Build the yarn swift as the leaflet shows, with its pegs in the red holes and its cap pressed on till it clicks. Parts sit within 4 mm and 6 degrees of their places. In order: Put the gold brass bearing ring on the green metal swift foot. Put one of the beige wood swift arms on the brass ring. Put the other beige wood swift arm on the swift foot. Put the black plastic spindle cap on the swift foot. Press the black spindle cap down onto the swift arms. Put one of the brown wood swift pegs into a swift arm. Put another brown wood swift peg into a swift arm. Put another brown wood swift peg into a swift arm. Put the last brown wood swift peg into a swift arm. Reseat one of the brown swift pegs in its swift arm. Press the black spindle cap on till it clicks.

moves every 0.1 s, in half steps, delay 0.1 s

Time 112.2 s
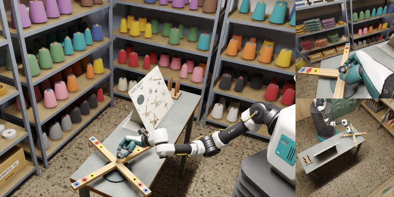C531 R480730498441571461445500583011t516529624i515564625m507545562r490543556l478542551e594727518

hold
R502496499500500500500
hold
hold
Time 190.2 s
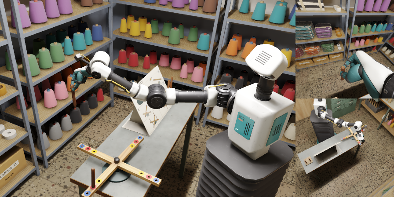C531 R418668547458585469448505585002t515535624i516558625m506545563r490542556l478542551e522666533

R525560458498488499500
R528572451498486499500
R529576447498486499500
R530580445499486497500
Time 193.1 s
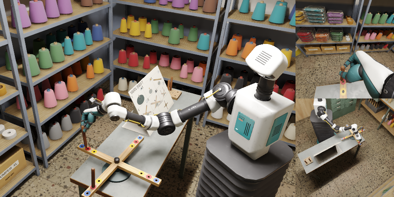C531 R434710521465586462435507576002t517534624i516558625m506545563r490543556l478542551e537708535

R507498498500504500500t503533485
hold
hold
hold
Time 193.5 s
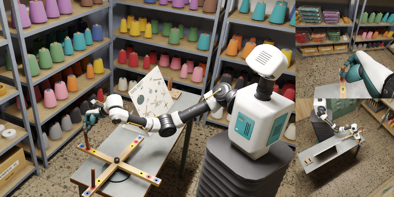C531 R436711521463586464439507579002t517534624i516558625m506545563r490543556l478542551e538709534

hold
Rt502532485
hold
hold
R504496499506498502500
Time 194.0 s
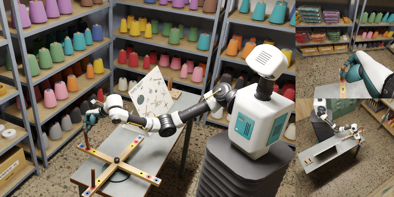C531 R436711521463586464439507579002t517534624i516558625m506545563r490543556l478542551e538709534

R506496500509496505500
hold
hold
R503496499
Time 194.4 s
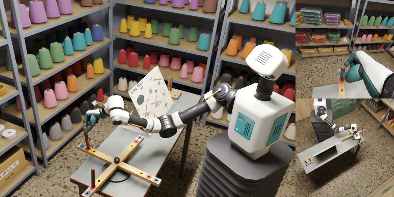C531 R436711521462586467437503578002t517534624i516558625m506545563r490543556l478542551e538710534

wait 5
Rt502532485
hold
hold
hold
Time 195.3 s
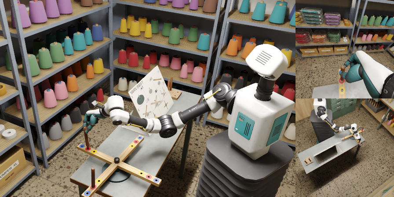C531 R436711521462586467437503578002t516535624i516558625m506545563r490543556l478542551e538710534

R503498499
R503500499
R503502499
R504504499
R504504499
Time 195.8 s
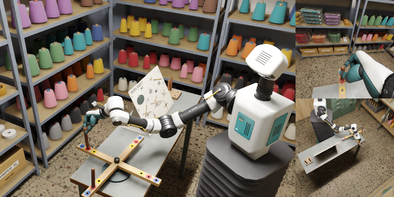C531 R436712521462586467437503578002t516535624i516558625m506545563r490543556l478542551e539711534

R503504499
R503506499
R504510499t501532485i507467482
R504510499
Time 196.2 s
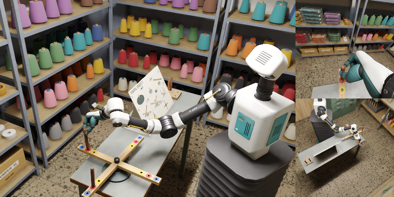C531 R436714521462586467438503578002t516535624i516558625m506545563r490543556l478542551e539711534

R503508499
R503506499
hold
hold
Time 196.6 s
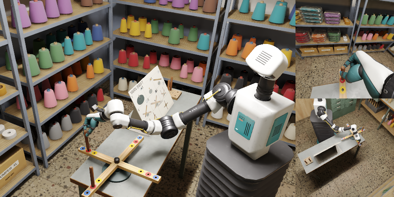C531 R436717521462586467437503578002t515535624i516558625m506545563r490543556l478542551e540712535

hold
hold
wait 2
R509494499502500505500
R516492497502500511500
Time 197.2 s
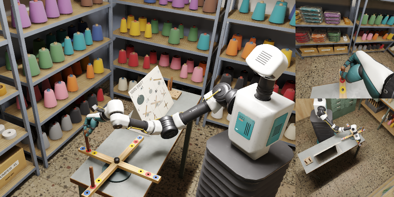C531 R436717521462586467438502578002t515535624i516558625m506545563r490543556l478542551e540713535

R521494495503498516500
R523496495504498518500
R517498495
R508498496
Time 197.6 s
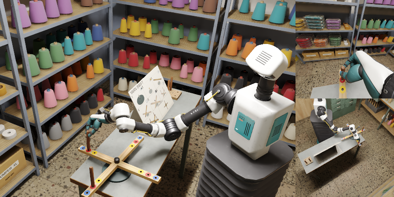C531 R440716520453582469437493577002t515535624i516558625m506545563r490543556l478542551e545718537

hold
R501498498499500497500
R495496502496502492500
R488496509492502487500
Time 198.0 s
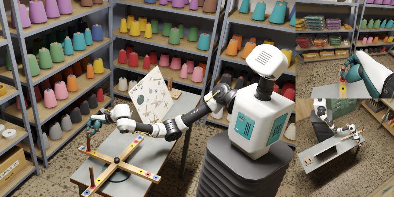C531 R440717520454583468437495578002t514535624i516558625m506545563r490543556l478542551e545719537

R483498511491500484500
R486498510492500487500
R491498507494500492500
R499498504498500495500
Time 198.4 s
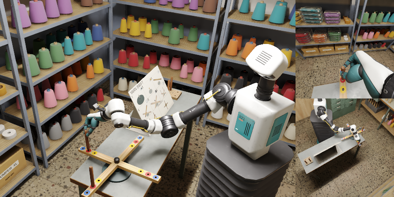C531 R436717522462585463438506578002t514535624i516558625m506545563r490543556l478542551e541713537

R502498501t505532485
R503498499
hold
hold
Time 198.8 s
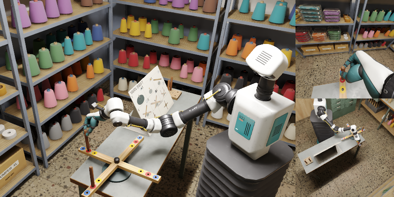C531 R436717522464585462438508578002t515535624i516558625m506545563r490543556l478542551e540712537

R503490499t505537481i508463478
R504482499
R504476499499500502500t505538480i508462477
R504474499
R504476499
